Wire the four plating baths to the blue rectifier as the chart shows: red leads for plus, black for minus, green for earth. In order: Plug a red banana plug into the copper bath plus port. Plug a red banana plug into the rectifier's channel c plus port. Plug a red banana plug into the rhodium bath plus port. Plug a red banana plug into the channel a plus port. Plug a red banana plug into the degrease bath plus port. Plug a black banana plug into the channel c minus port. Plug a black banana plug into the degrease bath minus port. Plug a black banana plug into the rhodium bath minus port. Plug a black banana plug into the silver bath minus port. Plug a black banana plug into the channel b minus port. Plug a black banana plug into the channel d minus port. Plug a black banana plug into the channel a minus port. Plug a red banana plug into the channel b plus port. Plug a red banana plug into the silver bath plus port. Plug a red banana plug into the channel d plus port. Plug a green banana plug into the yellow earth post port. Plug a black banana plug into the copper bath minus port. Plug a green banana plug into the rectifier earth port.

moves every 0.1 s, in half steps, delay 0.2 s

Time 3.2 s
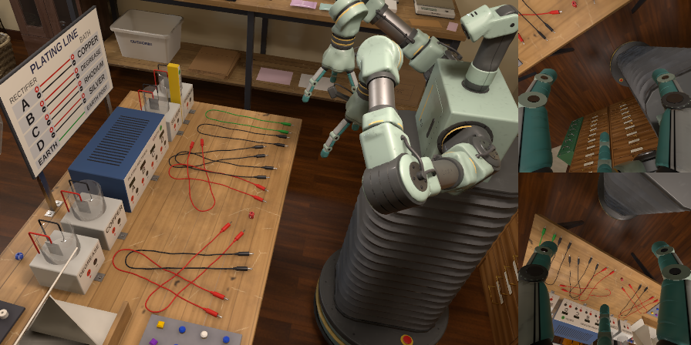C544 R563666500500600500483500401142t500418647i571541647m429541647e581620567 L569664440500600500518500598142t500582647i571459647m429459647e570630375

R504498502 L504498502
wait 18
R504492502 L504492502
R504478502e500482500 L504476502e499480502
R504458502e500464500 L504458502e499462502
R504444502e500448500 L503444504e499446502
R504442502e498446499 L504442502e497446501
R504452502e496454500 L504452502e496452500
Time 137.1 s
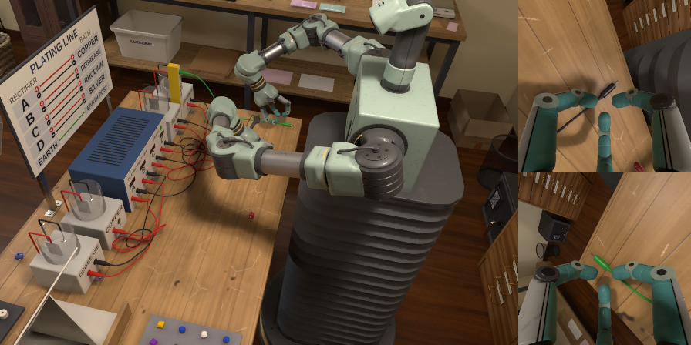C544 R535741570558581487421559516023t500480633i517510633m483510633e563663595 L518742507559581495581441494024t500520633i517490633m483490633e495680442

R522528493t500505500i496498500m504498500 L521528495t500497500i496502500m504502500
R513518496t500506500i495498500m505497500 L515518497t500496500m504503500
R509510496i495498500 L511510497t500496500i495503500m505503500
Rt500505500i495497500m505497500 Lt500496500i495503500m505503500
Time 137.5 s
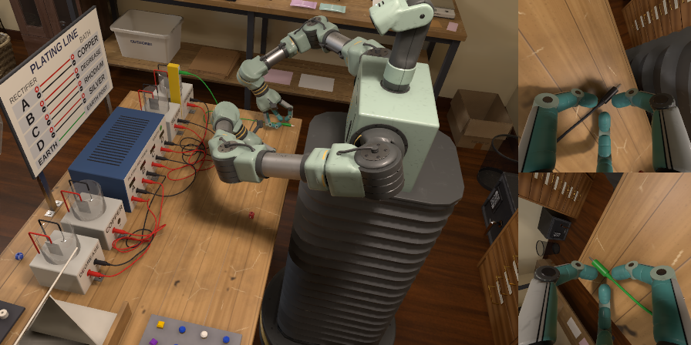C544 R538746570558581490421559515021t500481633i517509633m484509633e564666595 L521746507558581495581441493022t500519633i517491633m483490633e496683442

R504502497t500504500i496498500m505497500 L505504496t500496500i496502500m505502500
Rt500505500i495498500m505498500 Lt500496500i495502500m505502500
R504504497t500500499i495498500m501500499 L504504497t500496500i495502500m505502500
R504506497i498499500 L502506496t500499499i497501498m503501498
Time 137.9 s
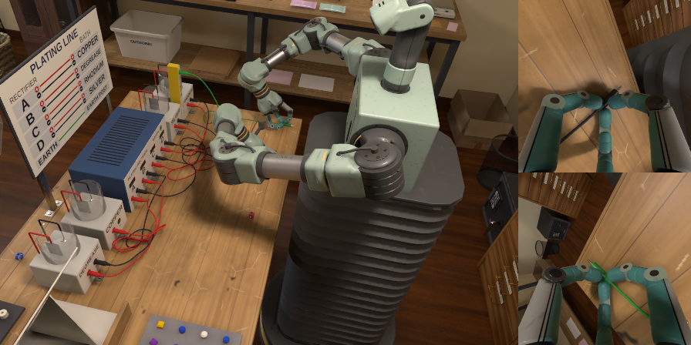C544 R539748569558581490421559515009t500488633i511506633m489506633e564667595 L522748507558581495581442492009t500514633i511495633m489495633e496684442

Rt500504497i497498497m505497496 Lt500498497i495502495m505502495
Rt500505497i496498496m507497496 Lt500498498
R505504498500500500500t500505498 Li495501497
Rt500504499m507498497 L504504497m505500497
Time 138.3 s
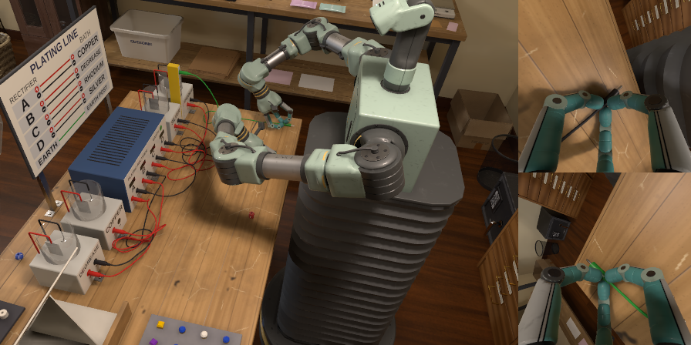C544 R539748569558581490421559515007t500487632i509504633m489505633e564667595 L521748507558581495581441492007t500513632i510496633m490496633e496684442

Rt500503500i495499497
Lt500497500i494501496m507501496
hold
R504498497500498500500t500501501i494498496 L502498496t500497499i492502495m508502495
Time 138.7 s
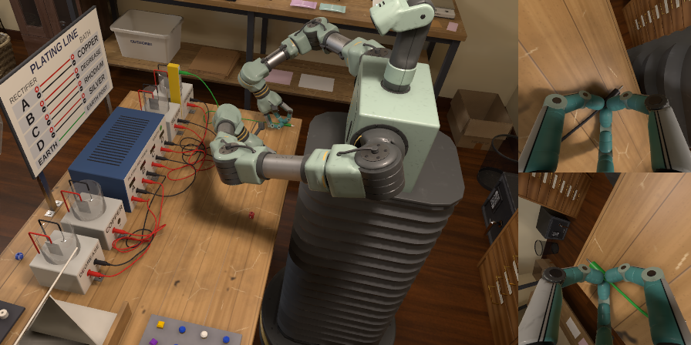C544 R539748569558581490420559515005t500490631i509504633m490505633e564667595 L521748507558581495581442492006t500512631i510496632m490496632e496684442

R505488496500496500500 L501488494500504500500
R497474492501486503500 L496476487501516503500t500496499m509503494
R489456487501470507500i493498495m507498495 L487460477501532507500i491503494m510503493
R474444480501452516500t500502500i492498494m508498495 L473452461503552515500
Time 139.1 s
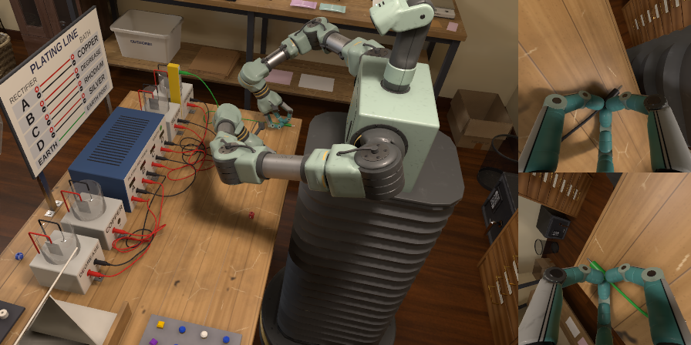C544 R539747569558581490420559514005t500490631i509505633m490505633e564667595 L521747507558581494581442491005t500511630i510496632m490496632e496684442

R463436472499436524500t500504497i493497495m508497494 L459448440508570524500
R448434466495422531500 L442448420514584530500i491503493e472450472
R436432462490410536500t500504498 L428450401519594533500t500496498i490504494m510504494e464458440
R426434457487402534500 L416454388523602530500e461470414
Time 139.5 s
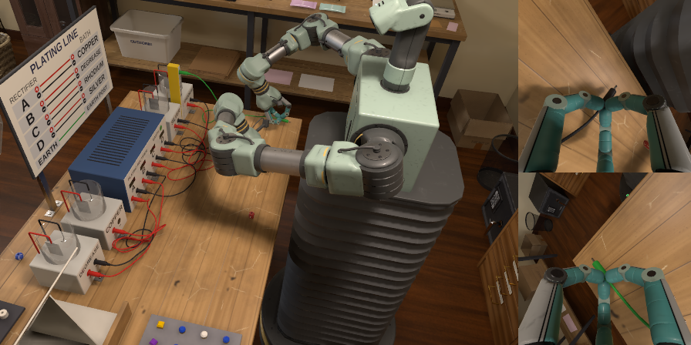C544 R534739567550586505414551491004t500491631i509505633m491504633e563663595 L516740500546587481579450466004t500510631i510496632m491496632e494677442

R416434454484396530500 L406458378524608524500e464482393
R409438450487394520500t500502499i492497494m508497494 L400464376519610515500t500497498i490504493m510504493e471494388
R403442445490392511500t500503499i491496494m509496494 L394470375510612507500e480502388
R398448440499392502500t500503498i490495493m510496493 L392476378499612502500t500497499e487506403
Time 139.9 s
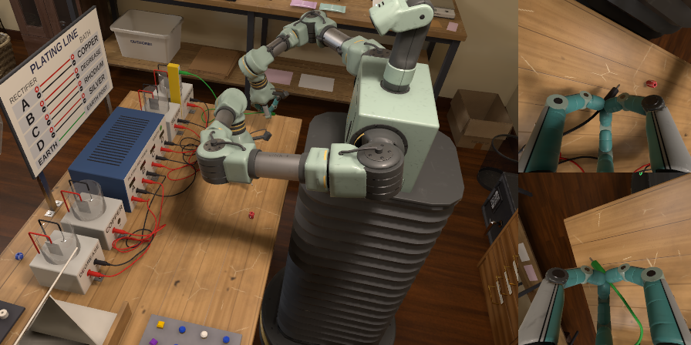C544 R521729561525595520426532441002t500493630i509504632m491504633e559660594 L501733482518595475552469420002t500508630i509496632m491497632e487671429

R395452434510392498500 L392480383487614500500e493500419
R392460426520392497500 L394486392478612502500e494492434
R391466418529394497500t500503499 L395492402471610508500e496486444
R393472412535396502500 L398498410466608514500e499496445
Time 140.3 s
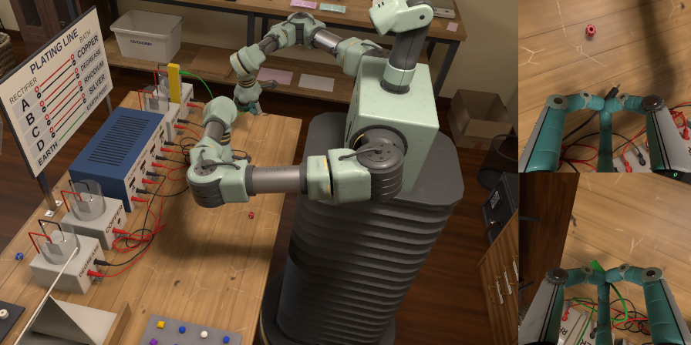C544 R505722553510595528467530411002t500493630i509504633m491504633e547659588 L484730464501596471501471404002t500508630i509496632m491497633e484671411

R393476408538396509500e412520409 L400502416465608520500e505512439
R395482407537400515500e432538419 L404506425469606524500e518548419
R399488409534404518500 L408510434474602527500e534582400
R405494414528408519500e479588449 L414514437481596528500e543582387
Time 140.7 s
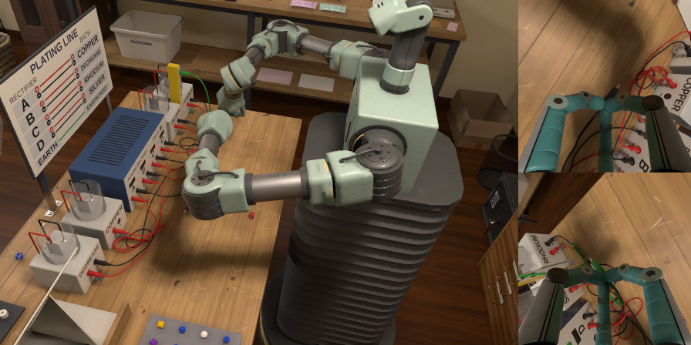C544 R484716538484587546528549417001t500493630i509504633m491504633e530660574 L463730447469588463445452432001t500507630i509496632m491497633e484670401

R409498423521412520500e496580469 L416516440485592528500e547558376
R412500431517414520500e507566486 L418516446491590527500
R415504442510418519500e519552503 L420520454495588522500e553516372
R420508454506422514500 L423520462498584517500e551502385
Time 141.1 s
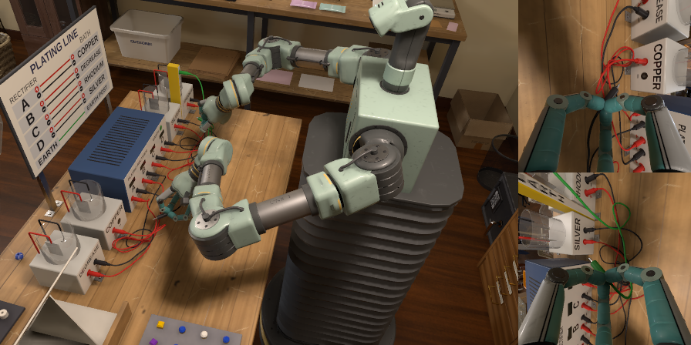C544 R466716525452577542558564449001t500493630i509504633m491504633e524670564 L448732438441578479427437474001t500507630i509496632m491497633e489680383

R431512468502434513500 L433520472500570513500e541494413
R441514483502450510500 L444518482502552510500
R457512496499470506500 L458514494503532506500
R470506502 L469508499
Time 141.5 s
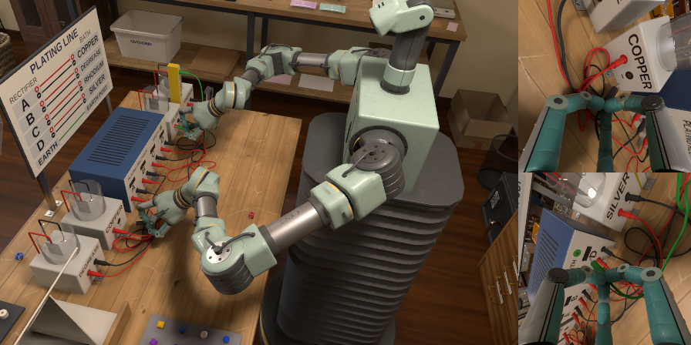C544 R452717516433572521569570479001t500493630i509504633m491504633e526677565 L435736432431572506429430508001t500507630i509496632m491497633e497682364

R481502506i491496494m510496494 L480502503
R489500503t500502500i492497495m508497495 L489498503
R495498502 L494498503
R497498501t500502499 L496496503
